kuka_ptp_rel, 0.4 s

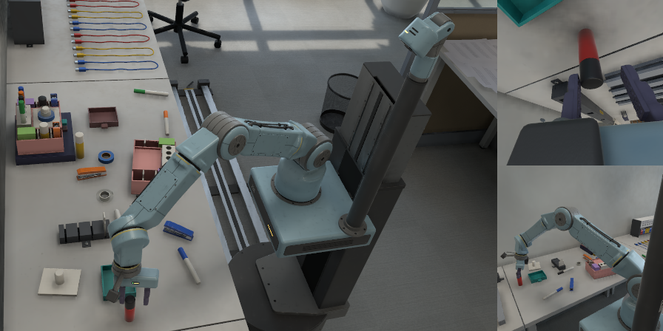R joints -22 56 8 70 -7 52 113, 650 332 87, 7 25 -97, -97 26 0, 46. Torso joints 476. Base. Camera 774 1123 1313, -32 -67 -67, -94 28 16

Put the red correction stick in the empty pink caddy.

PTP_REL {A1 -0.02, A2 0.01, A3 -0.01, A4 0.02, A5 0.00, A6 -0.06, A7 0.03}
GRIP(0.0)
